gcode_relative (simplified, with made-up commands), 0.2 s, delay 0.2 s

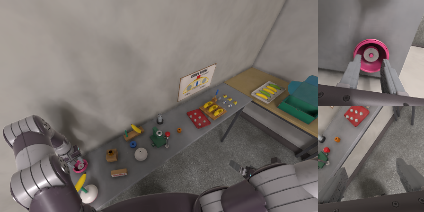R 234 -436 214, 73 1 -69, -26 -92 -28, 94. L 419 425 72, -3 -1 -100, -47 88 0, 39. Base. Camera 22 -11 879, 71 -9 -70, -12 -99 0

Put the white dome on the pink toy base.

T1 G91 G1 X0.1 Y0.5 Z0.2
T2 G91 G1 X1.9 Y-15.9 Z13.6 A0.0 B0.1 C2.3 S38.9
